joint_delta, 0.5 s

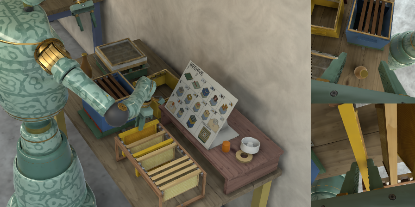R joints 42 58 -61 105 99 -104 75, 363 -324 181, -17 -1 -99, 0 -100 1, 17. L joints 38 62 -27 115 132 -102 -19, 400 250 385, 0 -58 -82, -100 0 0, 62. Torso joints 372. Base. Camera -416 -1767 1664, 40 66 -64, 86 -51 0

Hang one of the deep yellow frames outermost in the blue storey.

R661573495620729341636483 L499501501500500501499500 B500500500
